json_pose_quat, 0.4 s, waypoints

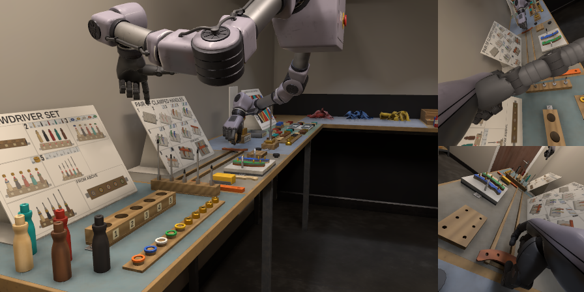R 397 -458 890, 0 0 -100, 14 99 0, 18, tips 15 24 108, 23 69 110, 5 44 74, -11 40 66, -27 38 59. L 390 329 1122, -9 15 -99, -49 85 17, 76, tips 122 -1 32, 30 -143 97, 5 -40 64, -11 -38 59, -27 -36 55. Base. Camera -178 1192 1196, 36 -91 -18, -93 -37 0
{"right": {"position": [0.397, -0.458, 0.890], "rotation": [0.001, 0.068, 0.998, 0.001], "gripper": 0.018, "thumb": [0.015, 0.024, 0.108], "index": [0.023, 0.069, 0.110], "middle": [0.005, 0.044, 0.074], "ring": [-0.011, 0.040, 0.066], "little": [-0.027, 0.038, 0.059]}, "left": {"position": [0.390, 0.329, 1.122], "rotation": [0.024, 0.257, -0.963, -0.083], "gripper": 0.076, "thumb": [0.122, -0.001, 0.032], "index": [0.030, -0.143, 0.097], "middle": [0.005, -0.040, 0.064], "ring": [-0.011, -0.038, 0.059], "little": [-0.027, -0.036, 0.055]}, "base": [0.000, 0.000, 0.000]}

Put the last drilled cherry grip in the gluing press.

{"right": {"position": [0.396, -0.456, 0.863], "thumb": [0.015, 0.023, 0.108], "index": [0.023, 0.069, 0.109], "middle": [0.005, 0.043, 0.074]}, "left": {"index": [0.031, -0.143, 0.097], "ring": [-0.011, -0.037, 0.059], "little": [-0.027, -0.035, 0.055]}}
